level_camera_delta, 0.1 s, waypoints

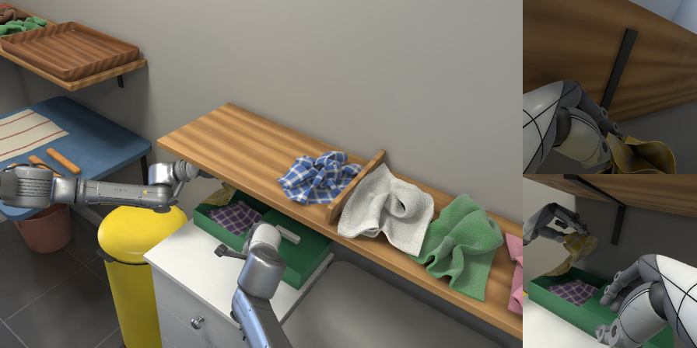R 22 744 693, -27 85 45, 43 -31 85, 24, tips 15 30 134, 26 71 135, 7 71 135, -11 44 71. L -15 677 917, 98 20 5, -20 97 16, 0, tips 17 -41 135, 25 -55 136, 8 -52 136, -11 -46 60. Base. Camera 1637, 4 60 80, 100 -7 0

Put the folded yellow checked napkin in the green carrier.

R500500500501501499501t500500500i500501500r500500500 L508507493504501506500t503476491i497514494m497511494r500501501
